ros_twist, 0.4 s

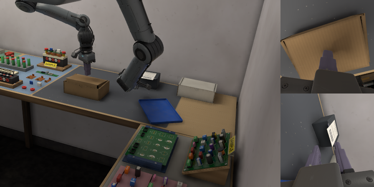R 498 -254 108, 94 5 -33, 33 -7 94, 34. L 412 24 120, 8 -4 -100, -47 -88 0, 0. Base. Camera -976 -685 736, 87 25 -42, 31 -95 9

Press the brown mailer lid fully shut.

right_twist: {linear: {x: 0.143, y: -0.038, z: -0.039}, angular: {x: -0.15, y: -0.07, z: 0.11}}
right_gripper: {position: 0.034}
left_twist: {linear: {x: -0.082, y: 0.005, z: -0.032}, angular: {x: -0.27, y: 0.26, z: 1.11}}
left_gripper: {position: 0.000}
cmd_vel: {linear: {x: 0.000, y: 0.000}, angular: {z: 0.000}}
